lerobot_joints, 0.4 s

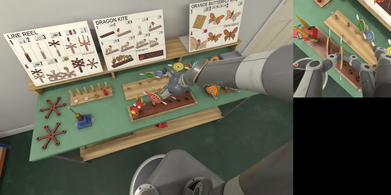R joints -11 12 30 129 32 29 -10, 376 387 176, 3 50 -87, 99 11 10, 0, tips 0 -14 174, 30 95 176, 0 9 176, -30 108 170. Torso joints 729. Base. Head 40 59. Camera -8 200 782, 39 33 -86, 64 -77 0
{"j1.pos": -10.9, "j2.pos": 12.0, "j3.pos": 30.2, "j4.pos": 128.9, "j5.pos": 32.3, "j6.pos": 28.7, "j7.pos": -9.8, "grip.pos": 0, "thumb_x.pos": 0.0, "thumb_y.pos": -13.5, "thumb_z.pos": 174.5, "index_x.pos": 30.3, "index_y.pos": 94.8, "index_z.pos": 176.4, "middle_x.pos": 0.0, "middle_y.pos": 9.1, "middle_z.pos": 176.0, "ring_x.pos": -30.3, "ring_y.pos": 107.8, "ring_z.pos": 170.4, "t1.pos": 729.0, "forward.pos": 0.0, "left.pos": 0.0, "turn_left.pos": 0.0, "pan.pos": 39.7, "tilt.pos": 59.2}

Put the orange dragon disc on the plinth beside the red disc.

{"j1.pos": -10.8, "j2.pos": 13.3, "j3.pos": 30.6, "j4.pos": 129.3, "j5.pos": 33.6, "j6.pos": 26.8, "j7.pos": -10.6, "grip.pos": 0, "thumb_x.pos": 0.0, "thumb_y.pos": -2.7, "thumb_z.pos": 169.3, "index_x.pos": 30.3, "index_y.pos": 94.4, "index_z.pos": 176.6, "middle_x.pos": 0.0, "middle_y.pos": -8.0, "middle_z.pos": 167.7, "ring_x.pos": -30.3, "ring_y.pos": 108.0, "ring_z.pos": 170.6, "t1.pos": 729.0, "forward.pos": 0.2, "left.pos": 0.0, "turn_left.pos": 0.0, "pan.pos": 39.7, "tilt.pos": 59.2}
